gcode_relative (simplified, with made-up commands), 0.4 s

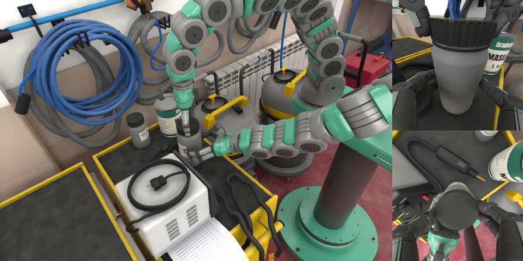R 656 -289 988, 0 0 -100, -56 -83 0, 66, tips 0 -43 145, 12 41 146, -12 40 147. L 649 -275 899, 53 -78 -33, -83 -56 0, 69, tips 0 44 145, 12 -43 147, -12 -41 146. Camera 959 300 1546, -37 -65 -67, -83 55 -9

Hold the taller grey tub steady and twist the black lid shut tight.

T1 G91 G1 X0.0 Y-0.4 Z0.1 A0.0 B0.0 C0.0 S75.4
T1 M100 (thumb) 0.0 -41.6 8.8
T1 M100 (index) 0.0 34.7 5.9
T1 M100 (middle) 0.0 34.0 6.0
T2 G91 G1 X0.0 Y0.0 Z0.0 A0.0 B0.0 C0.0 S54.4
